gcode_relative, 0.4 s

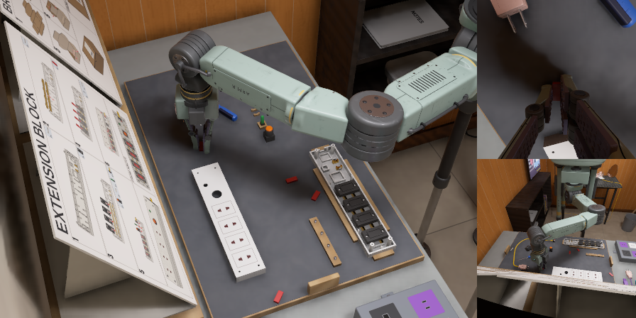R 796 -105 38, 0 0 -100, -96 28 0, 9. Base. Camera 972 861 1124, -17 -63 -76, -96 28 -2

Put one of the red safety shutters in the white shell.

G91 G1 X-18.8 Y25.0 Z40.4 A0.0 B0.0 C8.4 S6.6
